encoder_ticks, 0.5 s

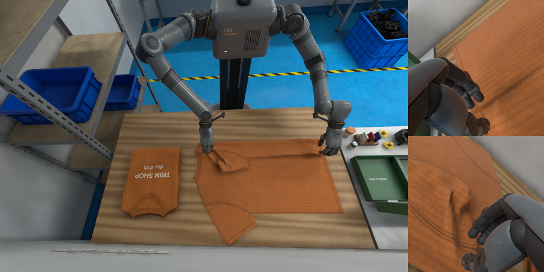R joints 93 59 -118 106 -137 41 -84, 535 -166 52, -1 0 -100, 100 0 -1, 23, tips 17 27 124, 25 66 124, 6 67 124, -14 67 121. L joints 0 42 -4 104 34 -61 15, 553 404 54, 0 -1 -100, -100 -2 0, 24, tips 17 -26 124, 25 -67 125, 6 -67 124, -14 -67 121. Torso joints 651. Base. Camera 963 -119 957, -48 -8 -87, -2 100 -8
3103,2724,708,3252,494,2510,1094,23,17,27,124,25,66,124,6,67,124,-14,67,121,2050,2526,1997,3226,2431,1349,2224,24,17,-26,124,25,-67,125,6,-67,124,-14,-67,121,651,0,0,2048

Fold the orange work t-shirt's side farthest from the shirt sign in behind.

3117,2646,737,3138,606,2527,1045,30,17,23,124,25,70,124,6,70,124,-15,71,121,2166,2515,1971,3135,2405,1315,2269,31,17,-22,124,25,-71,125,6,-71,124,-15,-72,121,651,0,0,2048
